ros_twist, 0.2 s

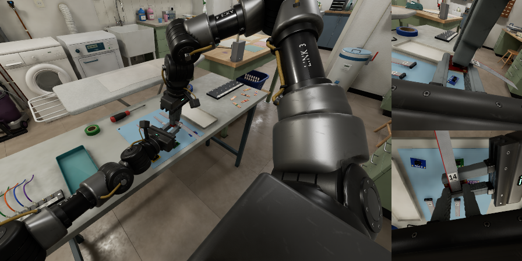R 519 -350 144, 17 3 -98, -23 97 -1, 21. L 523 -358 116, 23 -97 1, -97 -23 0, 24. Camera 110 -59 519, 54 -53 -66, -70 -71 0

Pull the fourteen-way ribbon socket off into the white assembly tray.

right_twist: {linear: {x: 0.001, y: -0.002, z: 0.013}, angular: {x: 0.00, y: 0.00, z: 0.00}}
right_gripper: {position: 0.000}
left_twist: {linear: {x: 0.002, y: 0.002, z: 0.001}, angular: {x: 0.00, y: 0.00, z: 0.00}}
left_gripper: {position: 0.000}
